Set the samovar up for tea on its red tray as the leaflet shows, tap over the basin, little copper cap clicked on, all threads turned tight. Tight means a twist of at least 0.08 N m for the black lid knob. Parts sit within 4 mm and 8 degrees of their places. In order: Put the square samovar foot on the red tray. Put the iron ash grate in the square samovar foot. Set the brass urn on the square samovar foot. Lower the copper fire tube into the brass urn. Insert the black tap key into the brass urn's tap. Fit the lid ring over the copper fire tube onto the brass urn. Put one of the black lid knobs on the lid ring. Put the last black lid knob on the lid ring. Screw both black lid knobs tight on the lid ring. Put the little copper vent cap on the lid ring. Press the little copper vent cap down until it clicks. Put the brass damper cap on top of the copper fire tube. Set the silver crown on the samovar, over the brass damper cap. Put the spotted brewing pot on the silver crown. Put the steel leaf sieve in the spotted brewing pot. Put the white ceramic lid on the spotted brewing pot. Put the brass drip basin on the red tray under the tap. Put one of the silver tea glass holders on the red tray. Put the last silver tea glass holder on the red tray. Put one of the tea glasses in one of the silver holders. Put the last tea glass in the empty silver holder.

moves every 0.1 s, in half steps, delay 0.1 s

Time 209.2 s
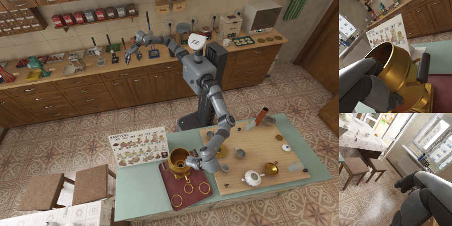C553 R407707556486599491418483445096t517487622i529606623m506607625r482607621e487709631 L518761336494600502589507455000t517464624i524448624m506449624r487446621e582731396

L496510508
L499510506
L501508504
L500506503t506462479i499514494r501509496
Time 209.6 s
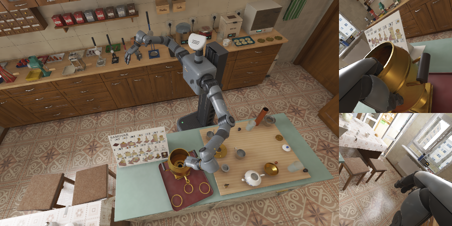C553 R406707556486599491418483445096t517487622i529606623m506607625r482607621e487709631 L517765337493600502589507455000t517464624i524448624m506449624r487446621e583733397

L500498503
L501492504
hold
hold
L500500503500500500500t504470487i499511496m500503499r500507497
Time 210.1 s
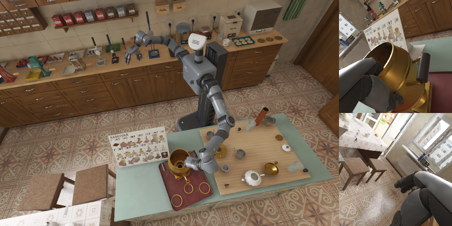C553 R407707556486599491418483445096t517487622i529606623m506607625r482607621e487709631 L517767337493600502589507455000t517463623i524448624m506449624r487446621e583734397

Lt501489497i500504499m500501500r500502499
Lt500501500i500499500m500499500r500499500
Lt500501500
L503498500t500501500i500498500m500498500r500498500
